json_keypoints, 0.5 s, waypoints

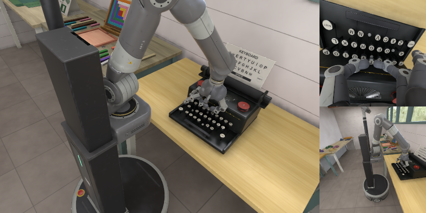R 424 -193 99, 12 8 -99, -24 97 5, 9, tips 0 -21 158, 30 111 168, 0 12 160, -30 110 168. Base. Camera -283 -576 784, 52 53 -67, 74 -67 5
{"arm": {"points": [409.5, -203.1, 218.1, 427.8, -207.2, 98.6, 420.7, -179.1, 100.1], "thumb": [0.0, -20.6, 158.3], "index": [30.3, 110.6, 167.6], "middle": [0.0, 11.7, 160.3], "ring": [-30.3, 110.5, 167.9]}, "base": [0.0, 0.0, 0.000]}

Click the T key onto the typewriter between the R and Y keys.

{"arm": {"points": [410.6, -201.1, 209.5, 427.7, -200.2, 90.3, 422.1, -181.0, 91.3], "thumb": [0.0, -18.6, 157.2], "index": [30.3, 110.5, 167.7], "middle": [0.0, 8.0, 158.4], "ring": [-30.3, 110.2, 168.1]}}
